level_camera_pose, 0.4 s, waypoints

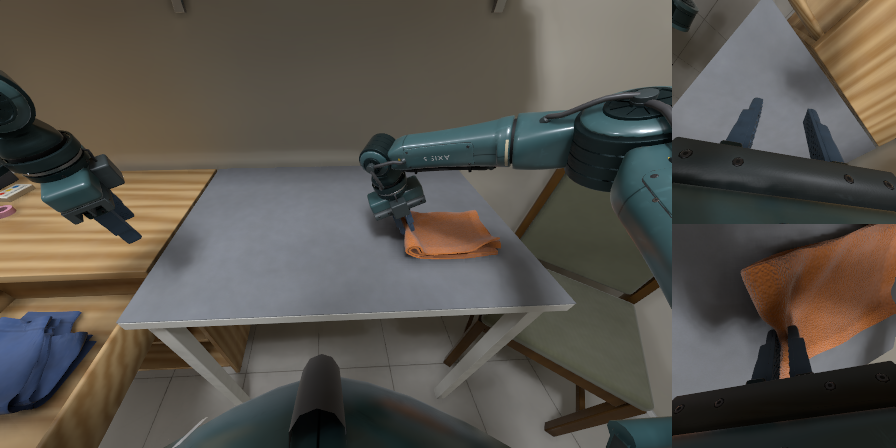R 171 385 426, 43 90 3, 90 -43 5, 11. L -352 263 298, 0 98 20, -62 -16 77, 49. Base. Head -3 41. Camera 605, 0 66 75, 100 0 0
R543596356543590503590457505011 L412566325500598520438484577049 B500500500 E500500

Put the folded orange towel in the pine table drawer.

R545583356541591503591459505006
